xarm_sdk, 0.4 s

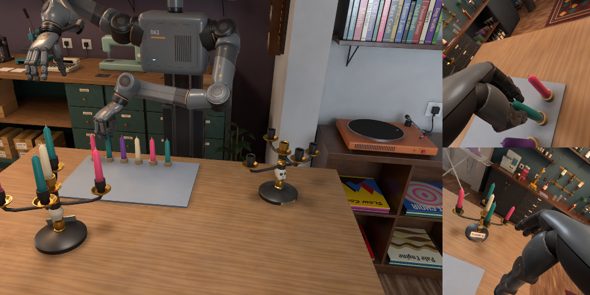R 522 -299 1254, 15 13 -98, 99 -8 14, 96, tips 17 -13 122, 29 106 123, 6 107 125, -18 107 121. L 381 -210 984, 0 -1 -100, -76 65 0, 13, tips 17 -27 123, 24 -57 125, 6 -57 124, -13 -40 66. Camera 1568 350 1557, -89 -8 -44, -11 99 3
right.set_servo_cartesian([522.4, -299.3, 1254.1, 171.8, -8.0, 86.7])
right.set_gripper_position(850)
right.move_thumb(16.9, -12.7, 121.9)
right.move_index(29.1, 106.0, 123.5)
right.move_middle(5.6, 107.0, 124.6)
right.move_ring(-18.0, 106.8, 121.1)
left.set_servo_cartesian([380.5, -210.0, 983.6, -179.8, -0.5, -130.4])
left.set_gripper_position(117)
left.move_thumb(16.7, -27.4, 123.5)
left.move_index(24.4, -57.3, 124.7)
left.move_middle(5.6, -57.1, 123.9)
left.move_ring(-13.1, -40.2, 66.3)

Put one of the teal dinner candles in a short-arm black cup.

right.set_servo_cartesian([522.3, -299.1, 1254.2, 171.8, -8.0, 86.7])
left.set_servo_cartesian([396.2, -179.3, 1061.6, -179.8, -0.5, -130.0])
left.set_gripper_position(0)
left.move_thumb(17.7, -36.4, 121.5)
left.move_index(24.6, -54.6, 123.3)
left.move_middle(5.6, -54.1, 122.9)
left.move_ring(-13.1, -40.2, 63.2)
